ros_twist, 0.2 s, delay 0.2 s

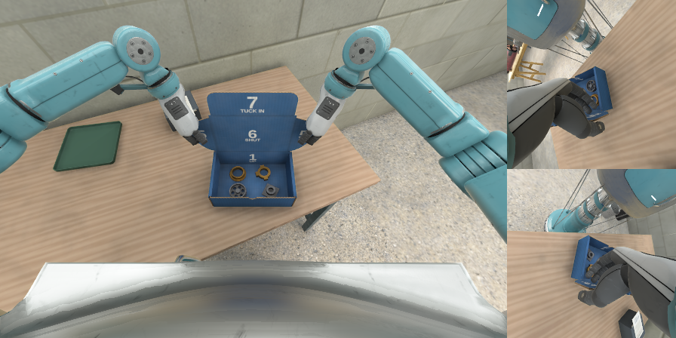R 479 -158 174, 42 0 -91, -76 54 -35, 29, tips 15 25 124, 21 69 125, 4 69 125. L 479 163 175, 42 0 -91, 76 55 35, 29, tips 15 -25 124, 21 -69 125, 4 -69 125. Base. Head 0 60. Camera 119 0 595, 50 0 -87, 0 -100 0

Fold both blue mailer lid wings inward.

right_twist: {linear: {x: -0.003, y: 0.011, z: 0.003}, angular: {x: 0.21, y: 0.00, z: -0.42}}
right_gripper: {position: 0.029}
right_thumb: {thumb_x: 0.000, thumb_y: 0.000, thumb_z: 0.000}
right_index: {index_x: 0.000, index_y: 0.000, index_z: 0.000}
right_middle: {middle_x: 0.000, middle_y: 0.000, middle_z: 0.000}
left_twist: {linear: {x: -0.003, y: -0.012, z: 0.003}, angular: {x: -0.22, y: 0.01, z: 0.45}}
left_gripper: {position: 0.030}
left_thumb: {thumb_x: 0.000, thumb_y: 0.000, thumb_z: 0.000}
left_index: {index_x: 0.000, index_y: 0.000, index_z: 0.000}
left_middle: {middle_x: 0.000, middle_y: 0.000, middle_z: 0.000}
cmd_vel: {linear: {x: 0.000, y: 0.000}, angular: {z: 0.00}}
head: {pan: 0.00, tilt: 0.00}
